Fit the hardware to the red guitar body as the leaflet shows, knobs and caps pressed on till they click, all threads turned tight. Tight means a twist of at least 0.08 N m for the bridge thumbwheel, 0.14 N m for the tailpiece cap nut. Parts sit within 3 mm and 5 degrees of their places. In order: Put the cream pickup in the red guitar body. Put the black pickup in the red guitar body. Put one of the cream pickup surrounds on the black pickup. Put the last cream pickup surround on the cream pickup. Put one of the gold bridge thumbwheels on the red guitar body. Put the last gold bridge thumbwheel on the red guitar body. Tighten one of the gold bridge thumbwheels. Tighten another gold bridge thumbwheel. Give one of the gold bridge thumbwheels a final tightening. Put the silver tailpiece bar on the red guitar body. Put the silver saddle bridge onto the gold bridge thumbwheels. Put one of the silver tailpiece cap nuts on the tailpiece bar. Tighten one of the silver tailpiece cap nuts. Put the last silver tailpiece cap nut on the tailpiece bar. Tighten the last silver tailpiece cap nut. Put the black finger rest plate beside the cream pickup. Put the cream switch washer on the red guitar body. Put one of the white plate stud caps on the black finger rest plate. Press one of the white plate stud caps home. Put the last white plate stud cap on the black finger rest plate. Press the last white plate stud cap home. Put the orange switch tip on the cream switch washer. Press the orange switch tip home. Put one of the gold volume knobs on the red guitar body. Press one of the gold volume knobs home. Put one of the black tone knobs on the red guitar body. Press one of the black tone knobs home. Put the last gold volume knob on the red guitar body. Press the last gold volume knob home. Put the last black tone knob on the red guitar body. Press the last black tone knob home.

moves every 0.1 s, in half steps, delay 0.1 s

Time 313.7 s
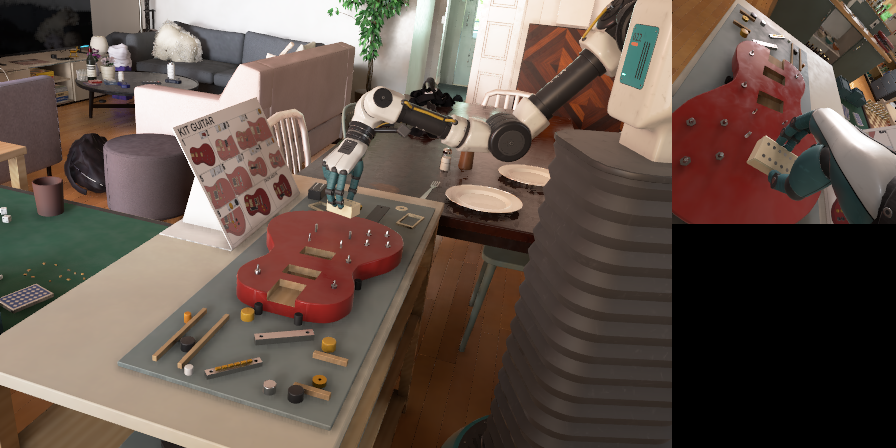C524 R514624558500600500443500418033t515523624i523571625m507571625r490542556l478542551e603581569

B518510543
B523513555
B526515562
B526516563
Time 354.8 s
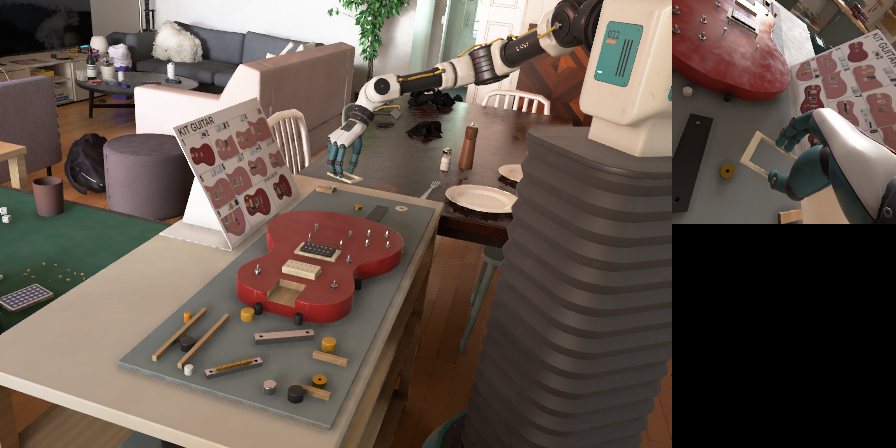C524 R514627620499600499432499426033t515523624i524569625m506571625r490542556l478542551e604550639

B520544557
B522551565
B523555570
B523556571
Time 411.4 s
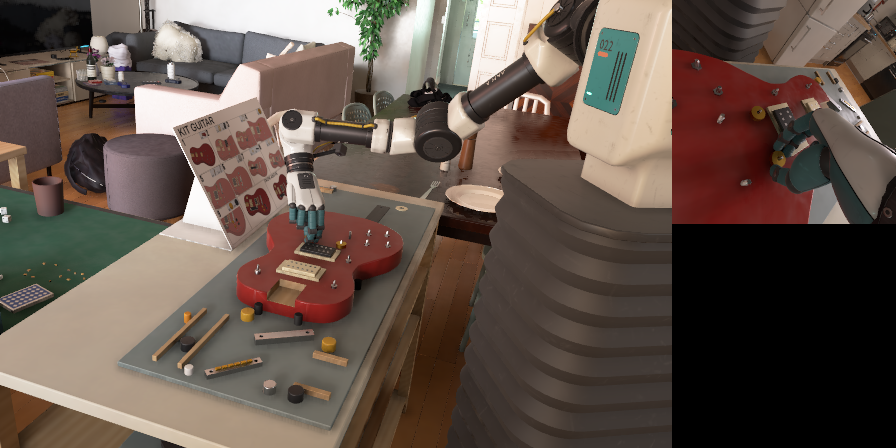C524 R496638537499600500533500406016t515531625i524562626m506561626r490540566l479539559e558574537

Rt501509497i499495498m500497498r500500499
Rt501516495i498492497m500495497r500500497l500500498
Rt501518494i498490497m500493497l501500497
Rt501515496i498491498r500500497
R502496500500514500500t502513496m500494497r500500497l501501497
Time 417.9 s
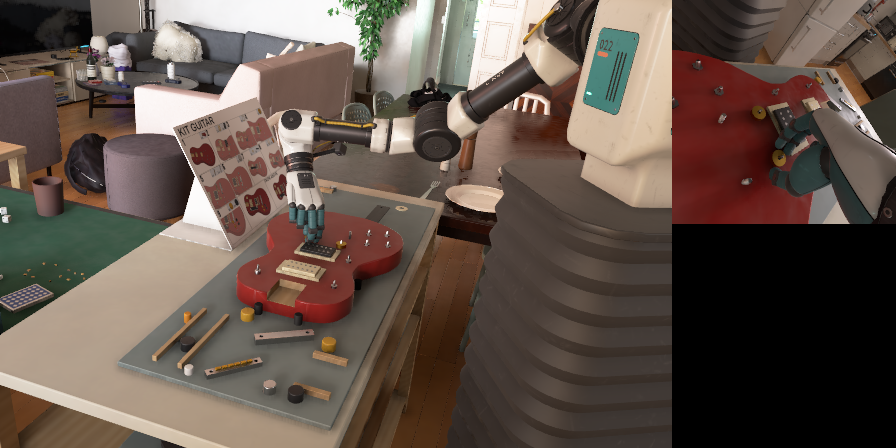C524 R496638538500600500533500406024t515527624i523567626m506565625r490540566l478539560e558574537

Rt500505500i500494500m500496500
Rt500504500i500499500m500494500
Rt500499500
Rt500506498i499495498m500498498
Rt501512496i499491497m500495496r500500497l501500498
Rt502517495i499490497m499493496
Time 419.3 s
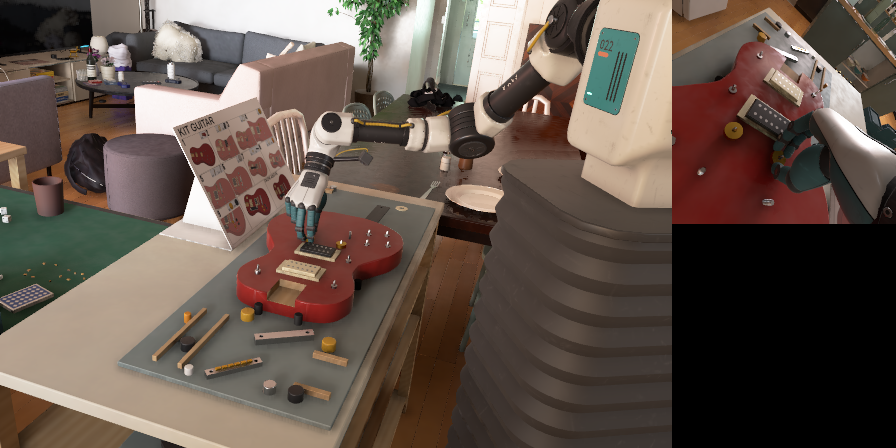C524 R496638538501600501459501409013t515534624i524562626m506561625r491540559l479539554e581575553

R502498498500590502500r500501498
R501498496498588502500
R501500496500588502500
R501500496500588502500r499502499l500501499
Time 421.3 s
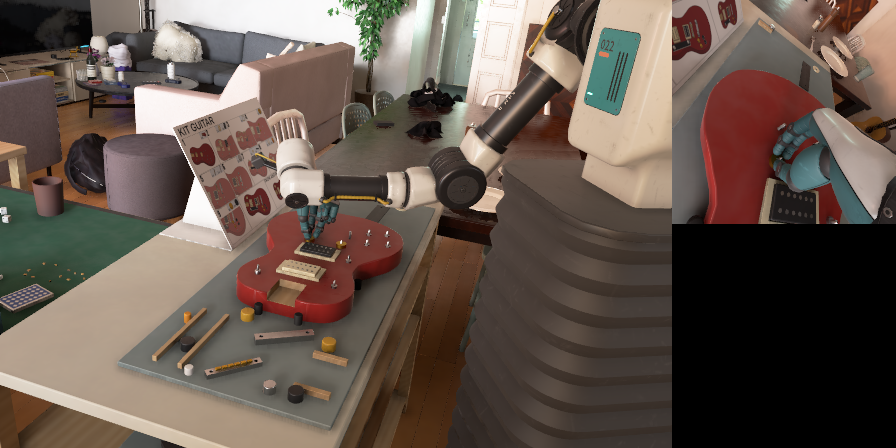C524 R496638537499600501548500588005t514538623i523556624m506559625r490543557l478542552e564588507

hold
Rr500500499
R501504496500494500500t502504498i500500499m500498498r500499501l500500501
R501504496498482500500t501495501i500507501m500504500r500499503l501499503
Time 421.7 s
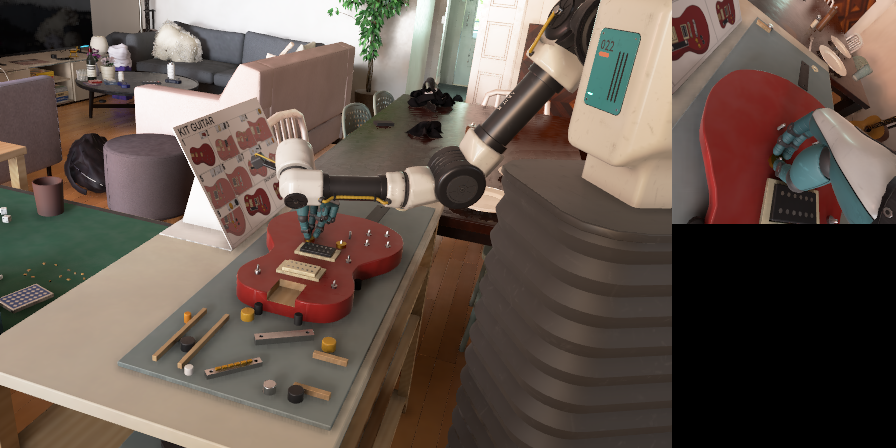C524 R496638537500600501549499587005t514538622i523556624m506559625r490543556l478542551e564588507

R501500496498454498500t501489502i501511502m500508501r500498505l501498505
R502496498500426498500t501486502i501511502m500509501r500499504
R503494495500400500500t500485503i501508501m500505501
R504492497500382500500t500492501i500502500r500500502l500500502
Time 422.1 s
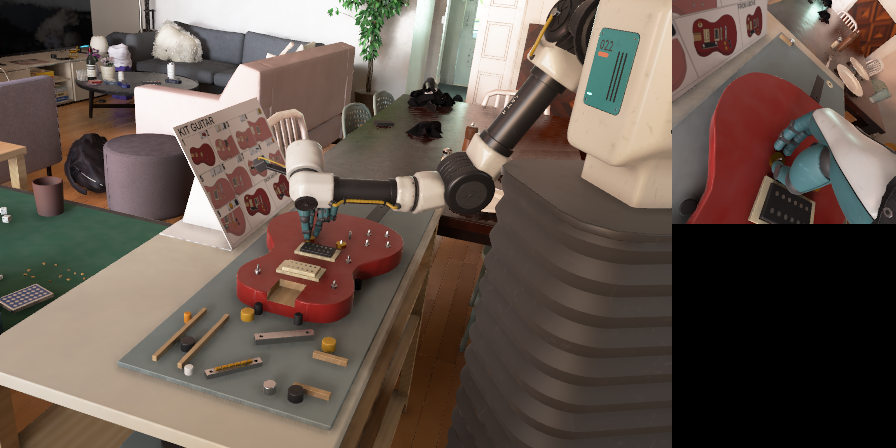C524 R496638537500600500523500597021t515531623i524566626m506567625r490541561l479540556e571592508

R504492497500374500500t500497501r500500502
R504496497500372500500r500500502l500500502
R502496498500372502500t500502500r500500502
R502496500500374502500l500500501
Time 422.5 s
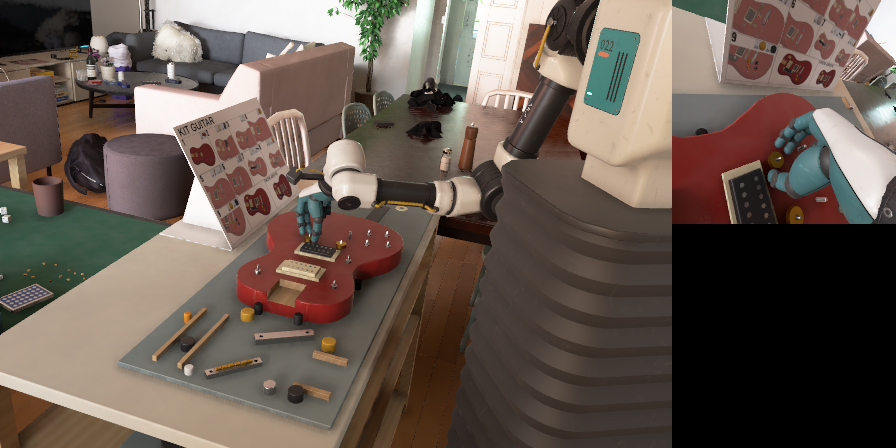C524 R496637537501600500444500583030t515524625i524568626m506568626r490541563l478539558e591596518

R502496498500378502500r500499501l501500501
R500496498500382500500r500499501
R500496498498392500500r500499501
R500494498498402500500
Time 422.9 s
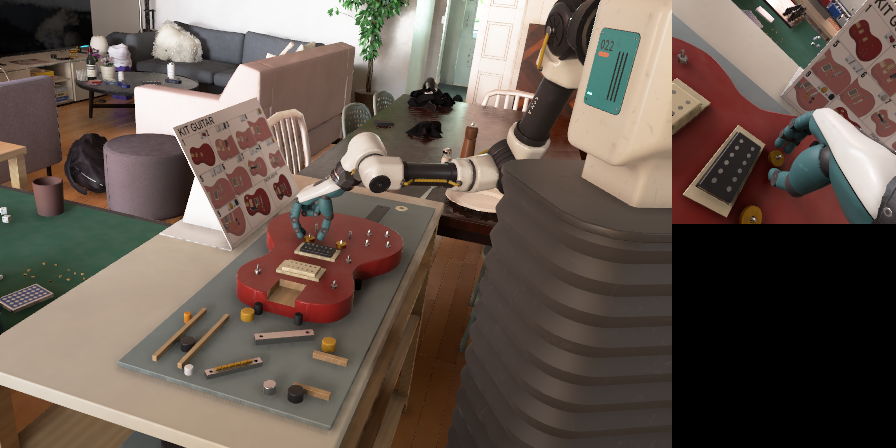C524 R497637537500600501401500514028t515525625i524568626m506568626r490540565l479539559e601588541

R500496498498410500500
R498496498498412500500
R498496500498414500500
R498494500498414500500
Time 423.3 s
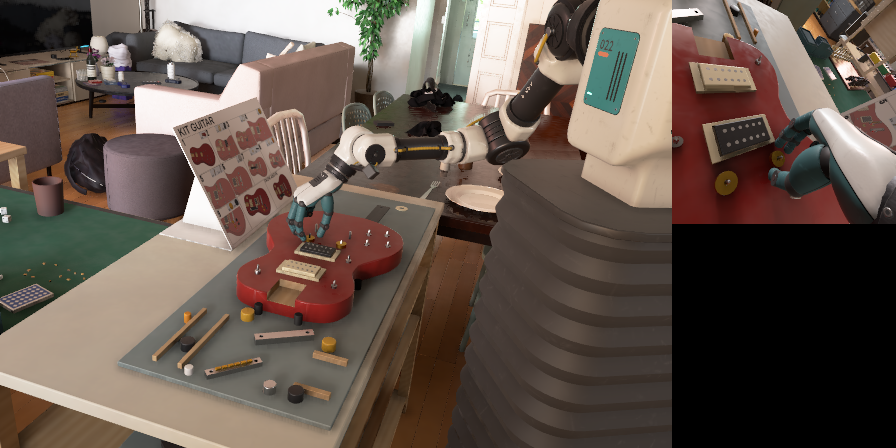C524 R497637537500600501412501452028t515525625i524568626m506568626r490540566l479539559e596577555

R500494498500410498500
R498494498500404498500
R497496496498398498500
R497500496498392498500
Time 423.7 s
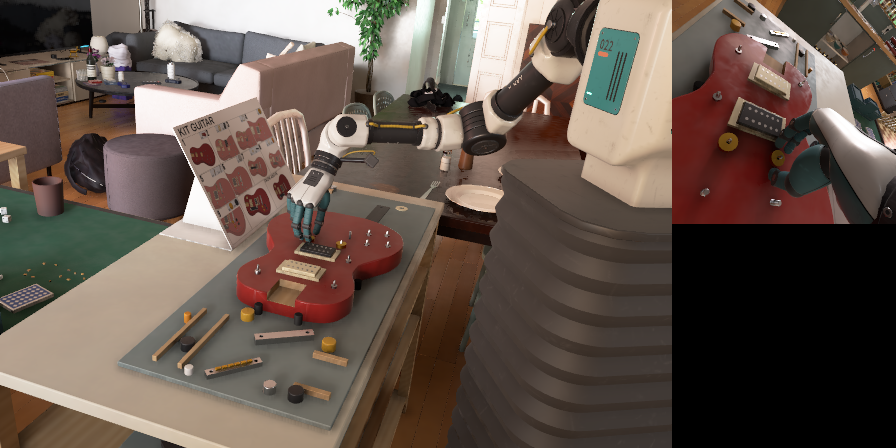C524 R496637538500600502455501411028t515525625i524568626m506568626r490540566l479539559e583575554

R499502494498394498500
R501502494500412498500
R503500494500440498500
R505498495500470498500
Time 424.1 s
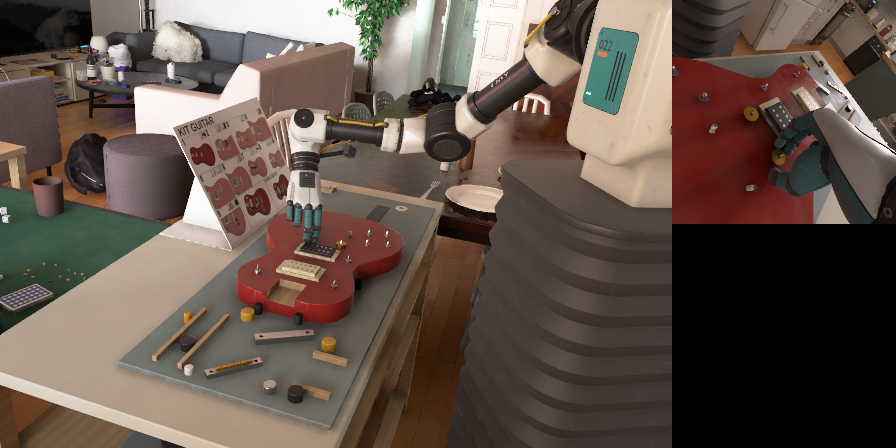C524 R496638538499600500520501402027t515525625i524568626m506565625r490540566l479539559e563575541

R505498495m501504501
R505498495502498498500m501505501
hold
Rm501505501
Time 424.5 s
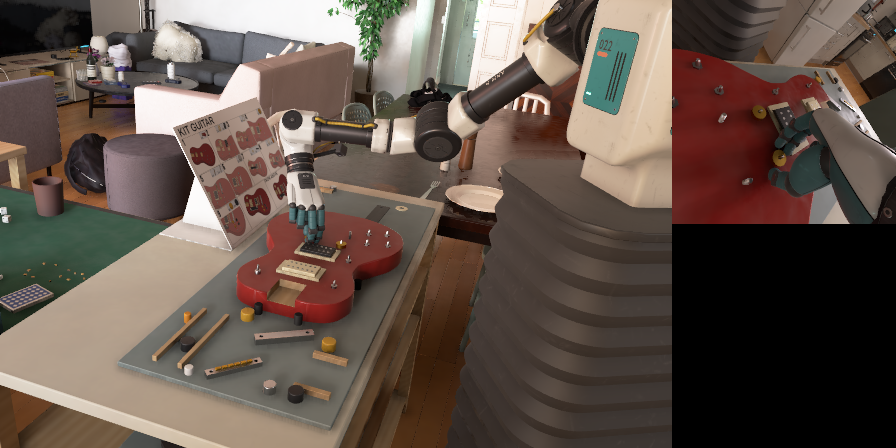C524 R496638538499600500533500406026t515525625i524568626m506565625r490540566l479539559e559574537

Rt500505500i500496500m500500501
Rt500506500i500494500m500497501
Rt500506500i500494500
R502498498t500505500i500494500m500496501
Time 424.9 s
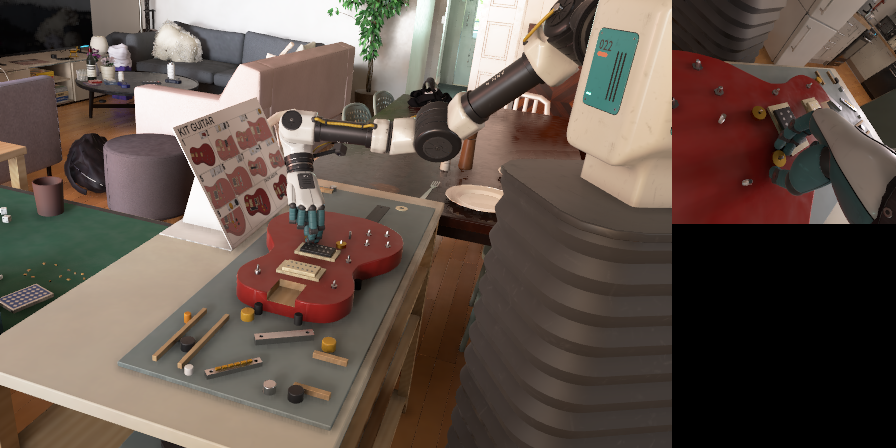C524 R496638538500600500533500406021t515529625i524565626m507565625r490540566l479539559e558574537

Rt500500499m500495500
Rt500500499i500499499m500494499
Rt500508498i499495498m499497498
Rt501515497i498493498m499496498r500501498l500500498
Rt502521494i498490497m499493497r500500497
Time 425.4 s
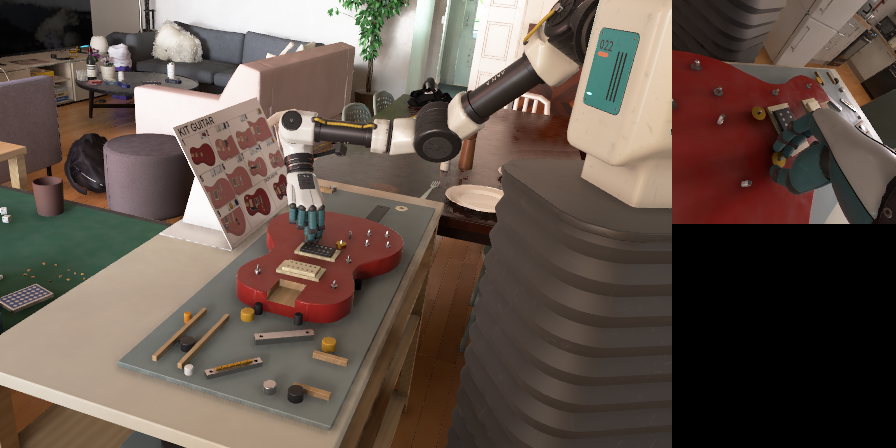C524 R496638537500600500533500406015t515531624i524561625m507561625r490540566l479539559e558574537

R502498500500516500500r500500497l501500497
R502498498500538500500t502518494i498489496m500492496r500500497
R502498500500570502500r500500497l501500498
R502500500500598502500r500500497l500500498
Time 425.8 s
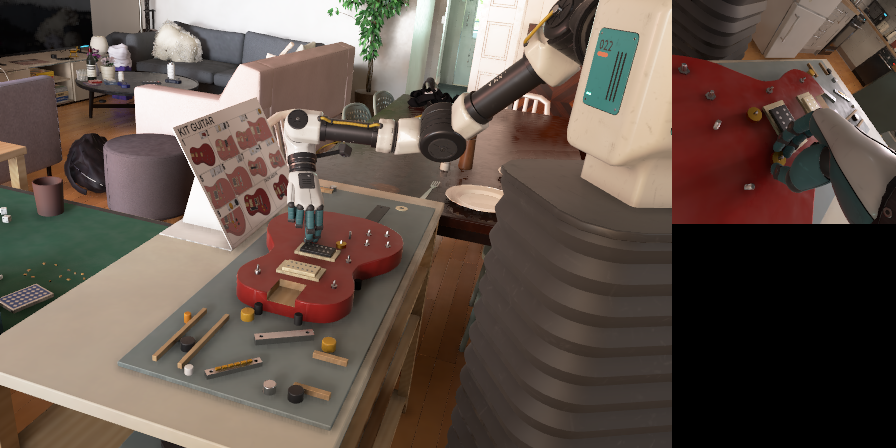C524 R496638538500600501517501402013t515533624i524561626m506561625r490540562l479539556e561575539

R502500500500608500500
R502498500498610500500r500501497l500500498
R502500498498604500500
R502500498500596502500t502516495r500501498l500501498
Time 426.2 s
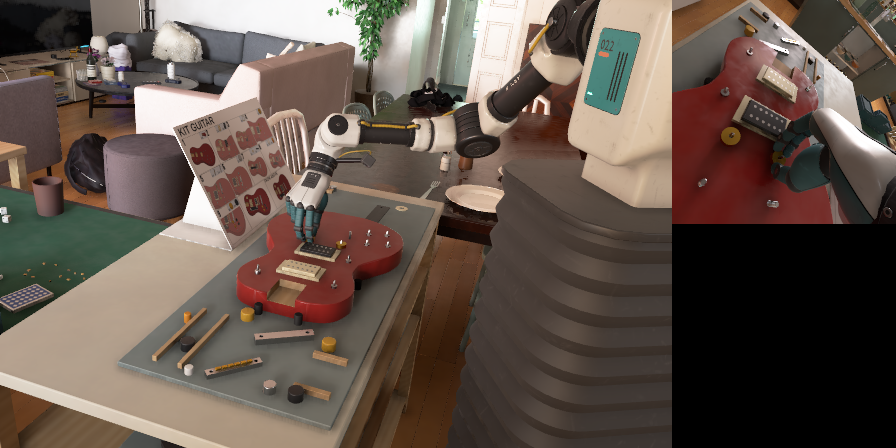C524 R496638538500600501449501414013t515533624i524562626m507562625r490540559l479540554e581575553

R502500498500590502500
R502498498500590502500r499501499
R502498498498590502500
R502500498500590502500r499501499l500501499
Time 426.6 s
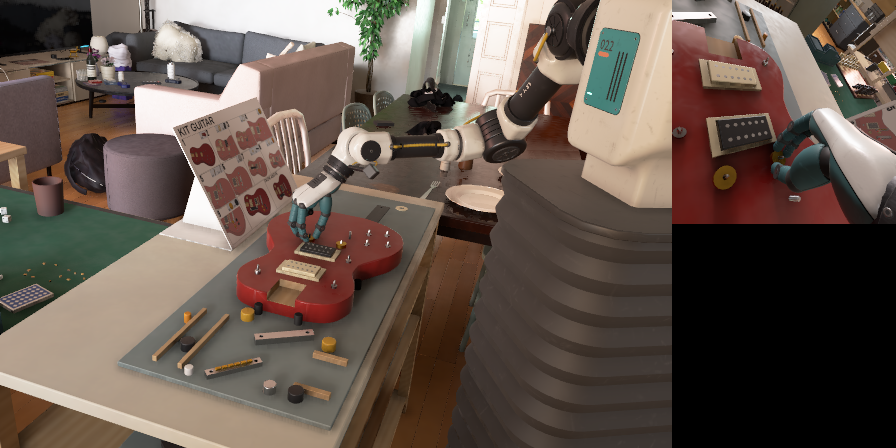C524 R496638537500600500409500459013t515533624i524561626m507561625r490541557l479541552e595578555

R500500498500594500500
R499500496500602500500
R500500498500610500500
R500500498502616500500t502509497i498492498m499495498r500501500
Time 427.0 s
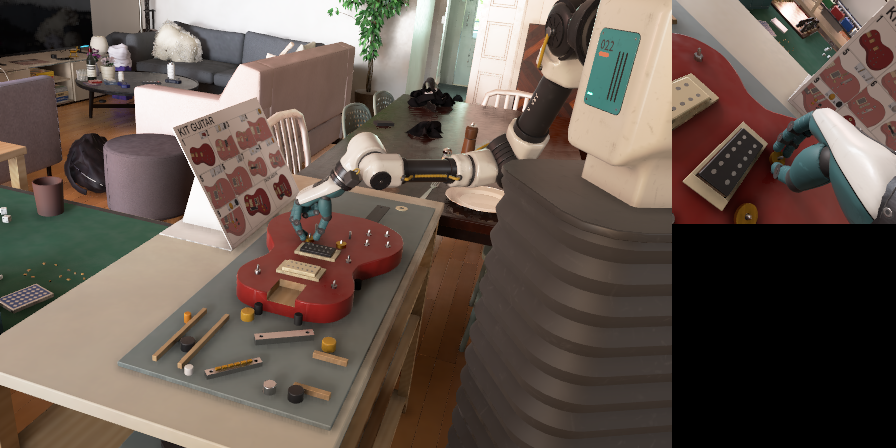C524 R496638537500600499402500522013t515534624i524561625m507561625r490542556l478542551e601588542

R500502498502620500500t501506499i499494499m500497499r500500502l501499501
R501504496502622498500t501504499i499497499r500500503l501499502
R501506496500620498500t501504499m500498500r500499503l501499502
R501506496500620498500t501505498i500498499m500497499
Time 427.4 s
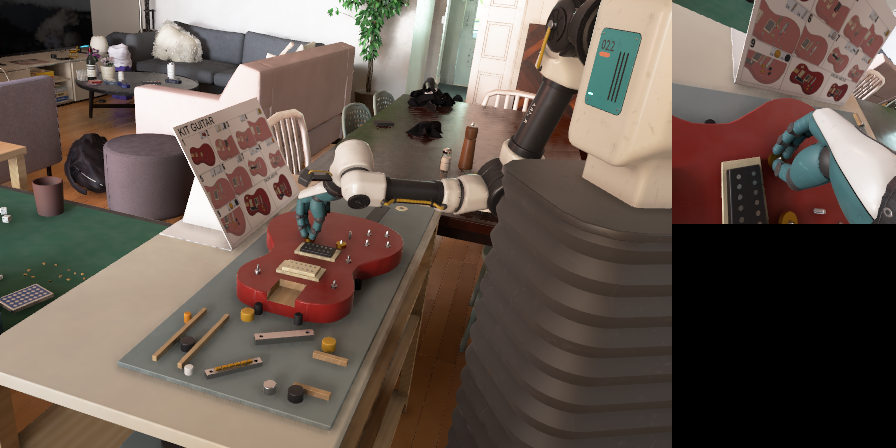C524 R496637537499600500448500585005t515538623i523557624m507560625r490542559l479541553e592596520

R501506496500620498500t501506498
R499506496502618498500t502507497i500497499m500496498r500500499
R499506496502600498500t502509497i499497499r500501499l500501499
R499504496500574498500t503510497i499497499m499495498r500501498
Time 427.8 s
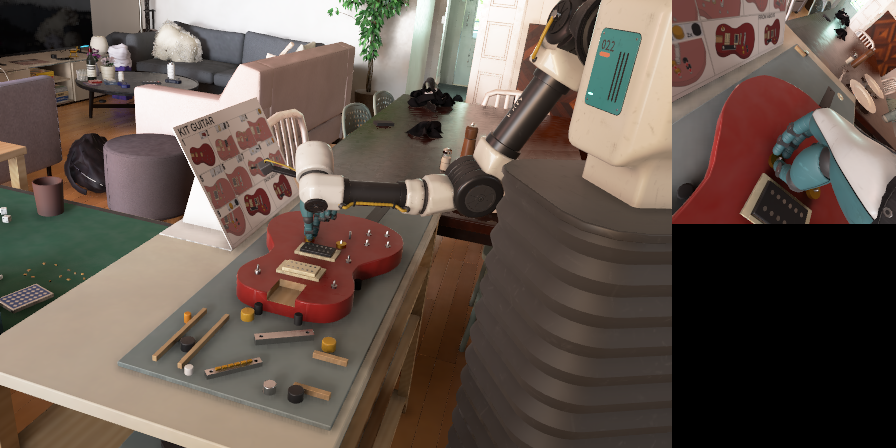C524 R496638537499600500524500597005t513538623i524556624m507560625r490541559l479540553e573592508

R502504498500544498500
Rt503512496i499495499m499493497r500501498l500500499
hold
hold
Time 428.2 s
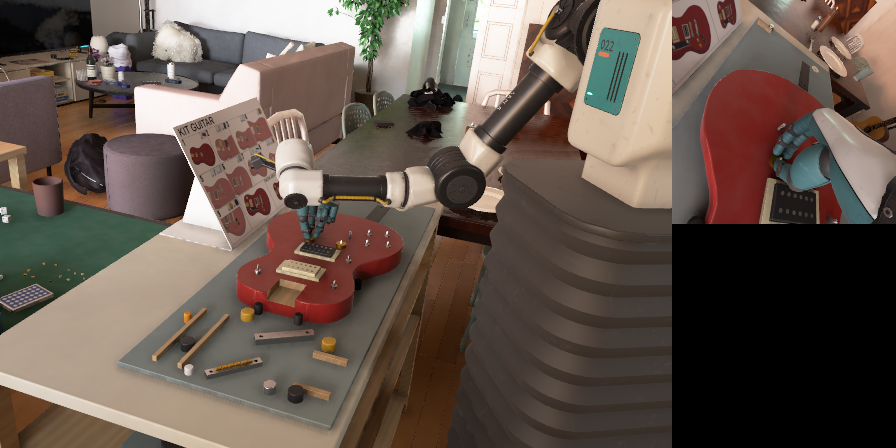C524 R496638537500600501548499588005t513538623i523556624m506559625r490543557l478541552e564588507

hold
R501506496498496500500t503511496i499496498m500495497
R501504496498486500500t503504499i500502500m501499499r500499502l501500502
R501500496498458500500t502493501i500508501m501505500r500498506l501498506
R501498496500428500500t501488502i501511502m501508501r500498508l500499504
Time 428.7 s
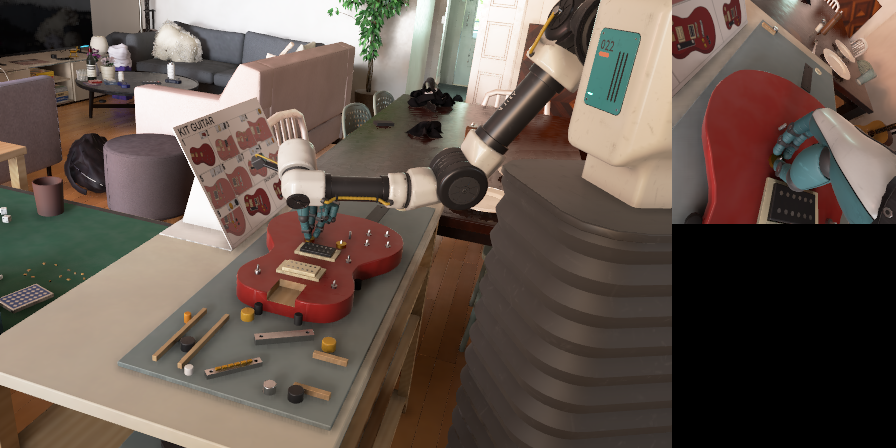C524 R496638537500600500543500591005t514538623i523557624m506560624r490542558l479541553e565589507

R502496498500402500500t501486502i501512501m500508501
R504494497500384500500t500488501i501506500r500499503l500500502
R504492499500374500500t500495500m500501500r500500502
R504494497500372500500i500499500r500500501
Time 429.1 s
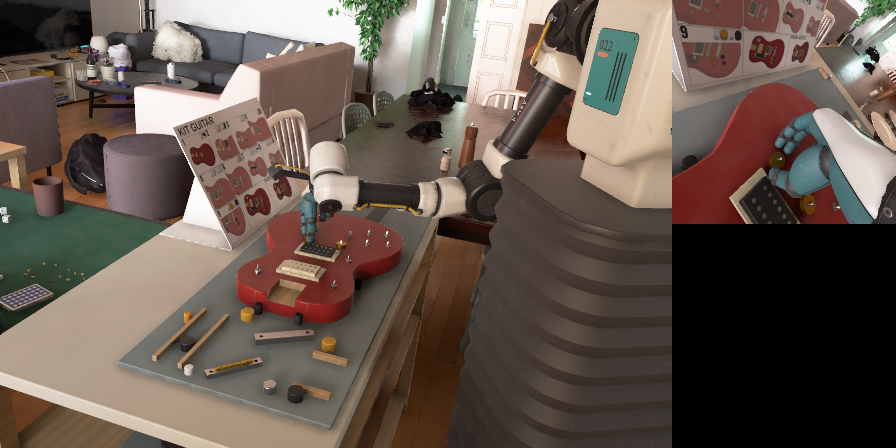C524 R496637537500600500476500597028t515525624i524569625m506568625r490540565l478540557e580595511

R502494500502372502500t500501500l500500501
R502496500500374502500l500500501
R502496498500376502500t500502500
R500496498498382500500
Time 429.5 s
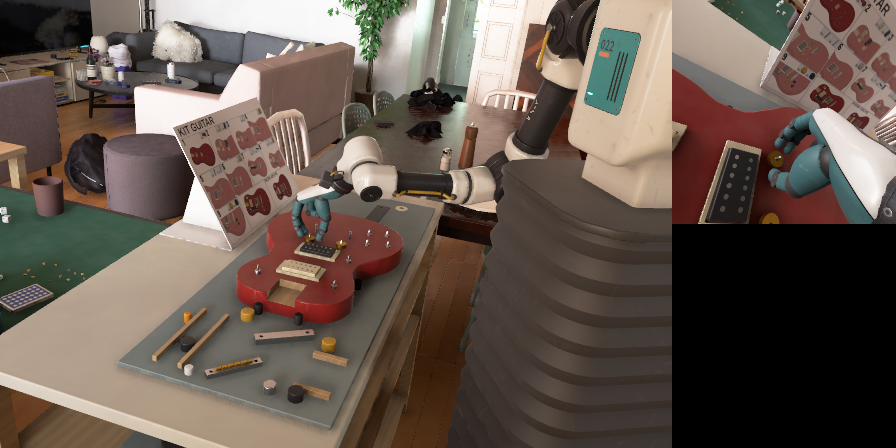C524 R497637538501600501411500545028t515525624i524567625m507568625r490540566l478539559e597594528

R500496498498392500500
R500494498498404500500
R500494498498410500500
R500496498498412500500
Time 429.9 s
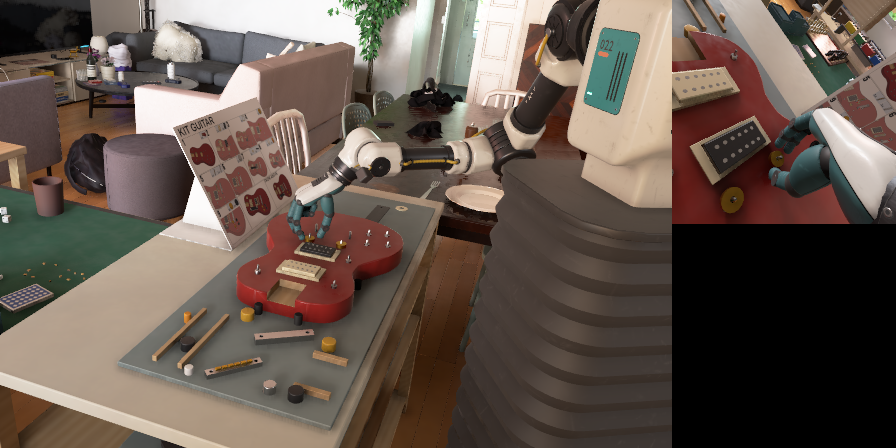C524 R497637537500600501403501475027t515526624i524567625m507568625r490540566l478539559e600582549

R498496500498412500500
R498496500498412498500
R498494498498408498500
R497494496498404498500
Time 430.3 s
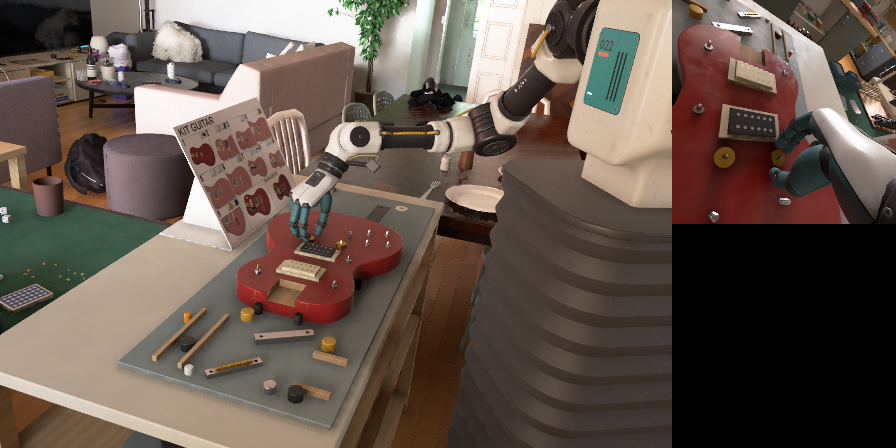C524 R497638538500600501434501425027t515526624i524567625m507568625r490540566l478539559e591575557

R499496496498400500500
R499500496500392500500
R499502496500394498500
R499500494499412496500
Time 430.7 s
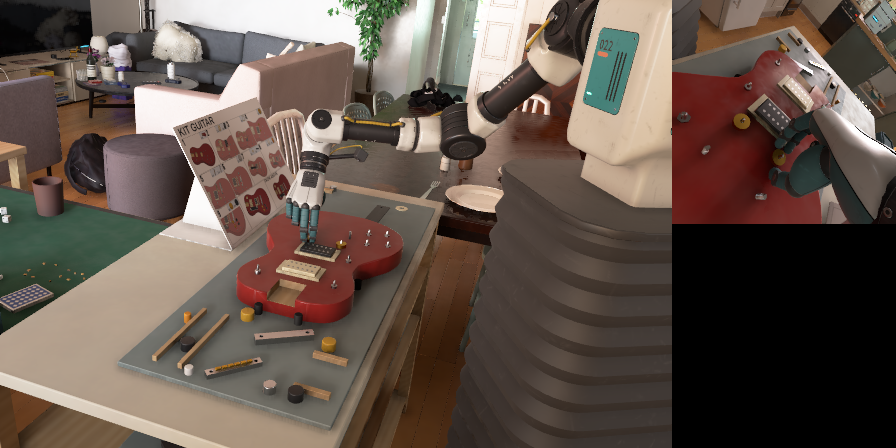C524 R496638538499600501497501400026t515526624i524567625m506567625r490540566l478539559e573576548

R503498494499438496500
R505498495500466498500m500503501
Rm500504501
Rm500505502
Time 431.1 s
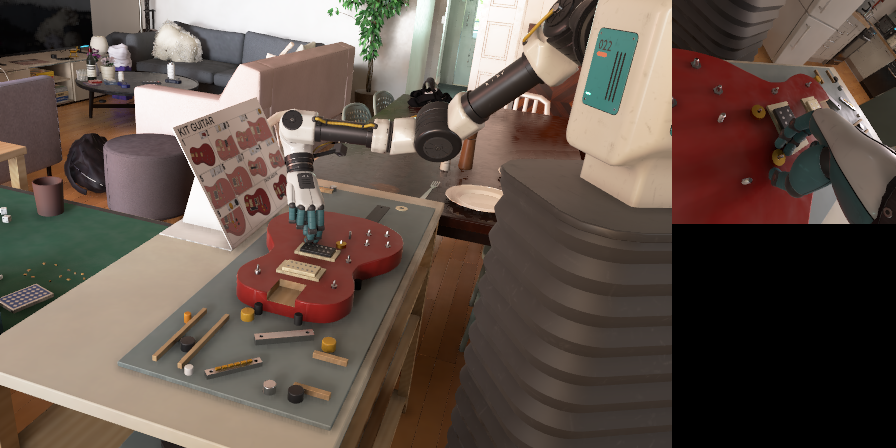C524 R496638538499600500533500406025t515526624i524567625m506565624r490540566l478539559e559574537

Rm500505502
R501498496t500502500i500498500m500501501
Rt500505500i500496500m500497501
Rt500505500i500496500m500496500
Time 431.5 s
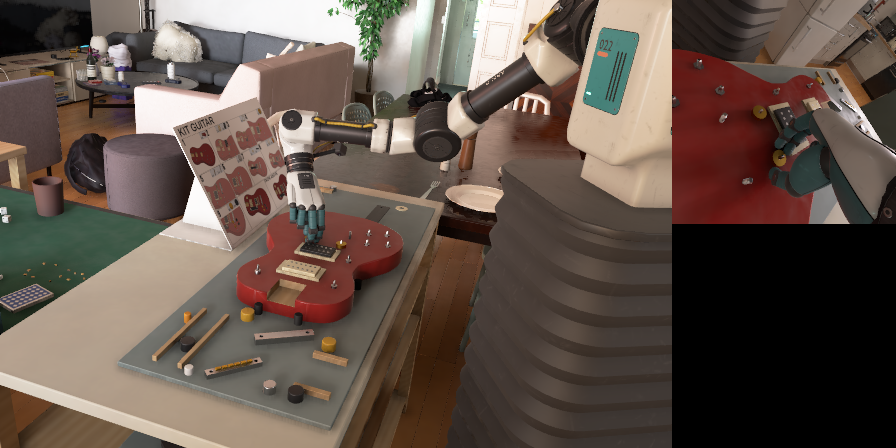C524 R496638538500600500534500406024t515527624i524566625m506565625r490540566l478539559e558574537

Rt500505500i500496500m500496500
Rt500502500i500496500m500495500
Rt500499500i500495500m500495500
Rt500505498i499498499m500499499
Rt501512496i499496498m500497497r500500497l501500498
Rt502519494i498494497m499494496
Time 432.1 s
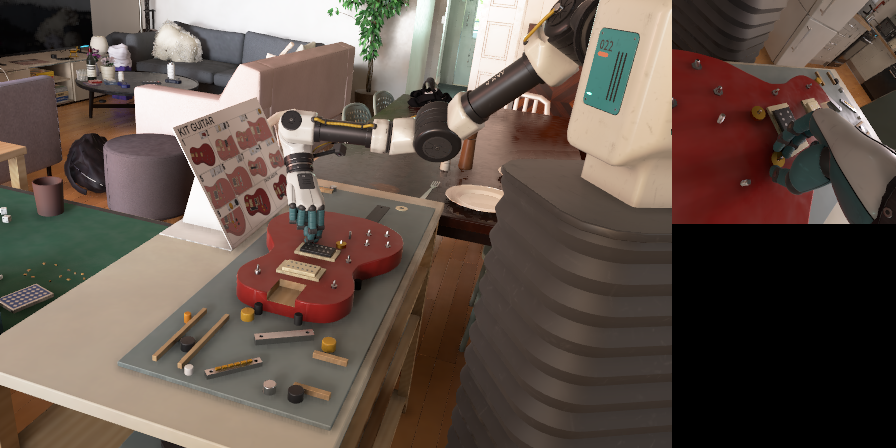C524 R496638537500600500534500406016t515530624i524561626m507561626r490540566l478539559e558574537

R502498500500516500500i499493498r500500497l501501497
R504498499500536500500t502513496m500494498r500500497
R504500499502566500500t501506499i499496499m500498500r500500497l500500498
R504500499502596500500t501503500l500500498
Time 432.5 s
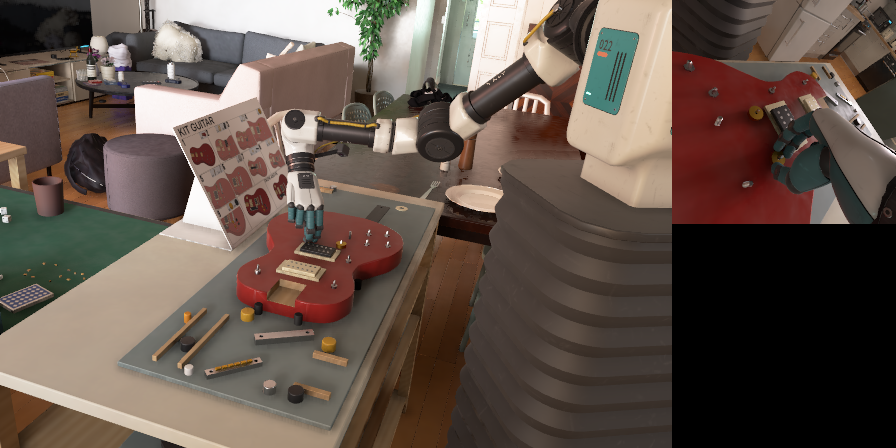C524 R496638538500600500523500403013t515534623i524562625m506561624r490540562l479540556e561575539

R504500499500610500500t501504499r500501498
R506500499498608502500
R504500499498602502500t501506498r500501500
R504500497498594502500
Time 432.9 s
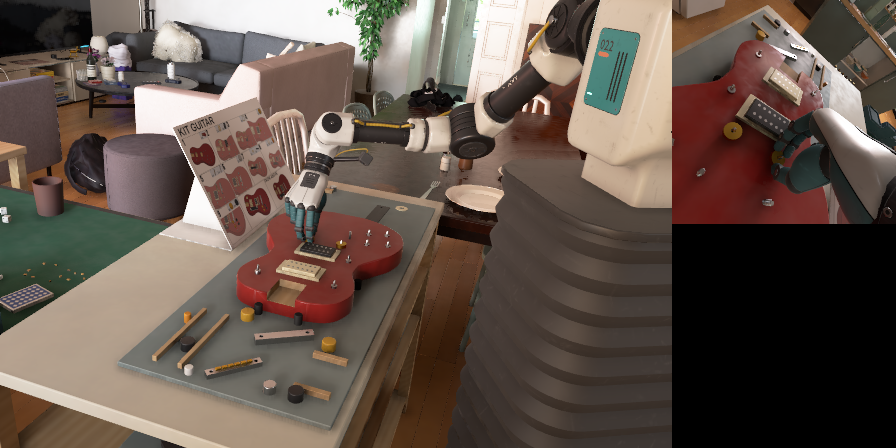C524 R496638538500600501458501409014t515533624i524563625m506561625r490541560l479540554e581576553

R503500495498592500500
R503500495498588502500
R501500496500588502500
R501498496500586502500t501504499l500500501
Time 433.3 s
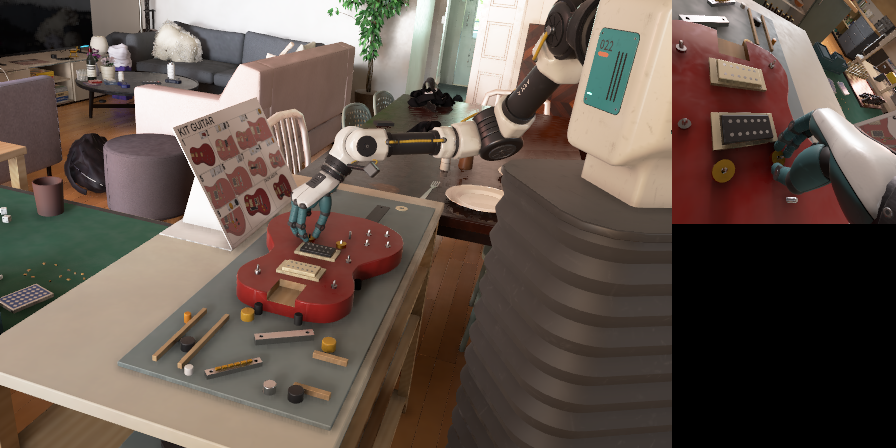C524 R496638538500600500413500451014t514533624i523563625m506561625r490541560l479540554e595577555

R501500496500592500500
R501500496500600500500
R501500496500600500500t503505499i500498499r500500501
R502502498502594500500
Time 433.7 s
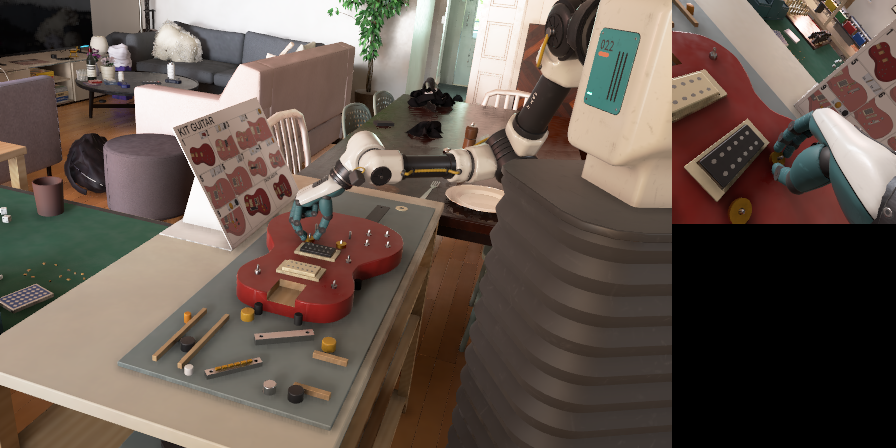C524 R496638537500600500400500510013t514533623i523561625m506561625r490541560l478540555e601587542

R500502498502584500500t502503500i500499500m500496498
R500502498502580500500t501503499m500498499
R500502498500578500500
R499504496500578498500t502503499
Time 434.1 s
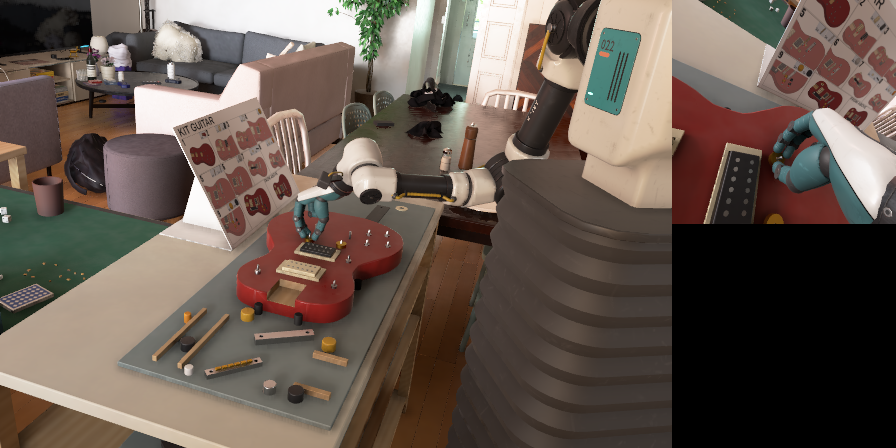C524 R496638537499600500423499564010t514535623i523559624m506560624r490541561l478540555e596595525

R499504496500578498500t502504499i500499500m500497499
R499504496502578498500
R500504498502578498500t503504500i499499500m500497499r500500498l500500499
R502504498500578500500t503505499i499499499m500496498
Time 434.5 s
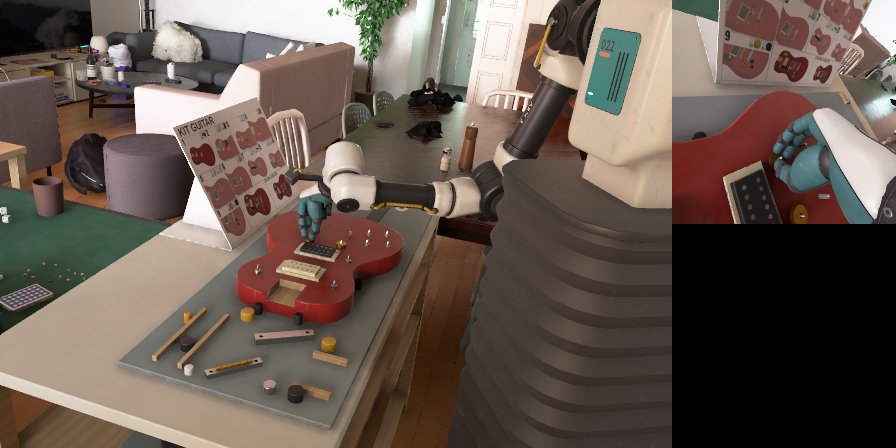C524 R496638537499600500464500593006t513538622i524558624m506560624r490541561l478540555e586596514

R502504498500580500500
R499504496500580500500t505507498i500498500m500495498r499501498l500501498
R499504496500574498500t505508498i500498500
R500504498500566498500t506509497i500497499m499494498r500501498
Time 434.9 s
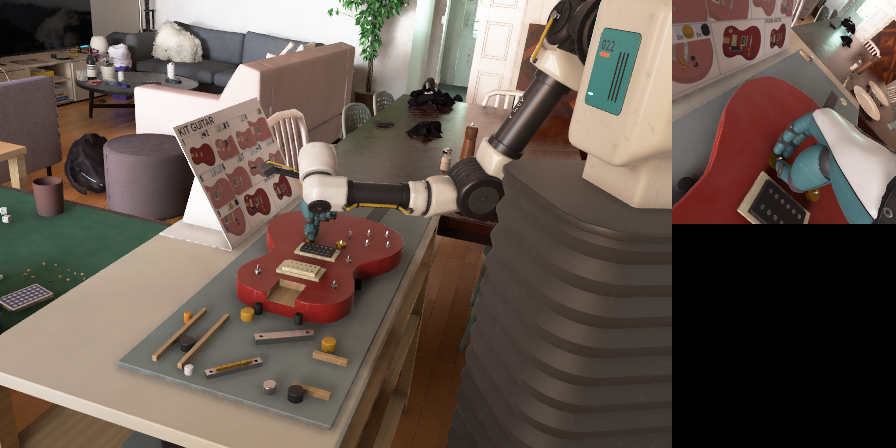C524 R496638537499600500516500599005t510539622i523558624m506560624r490542559l478541554e573592508

R500504498500550498500
R502504498500528500500
Rt509509497r500501499l500501499
R502502498
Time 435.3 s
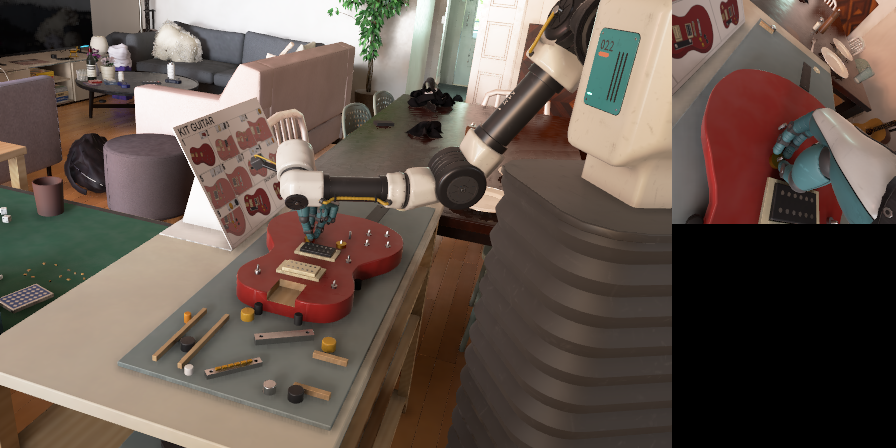C524 R496638537500600501548499588004t507540621i524557623m506560625r490542557l478541552e564588507

hold
Rt509508498
Rt509504499i499500500m500497498r500499501l501499501
R502502498500498500500t508494502i499506501m501503500r500498504l501499503
R502500498500490500500t507486503i500511502m501508501r500499506l501498504
R502500498500482500500t506485503i500511502m501509501r500499504l501498506
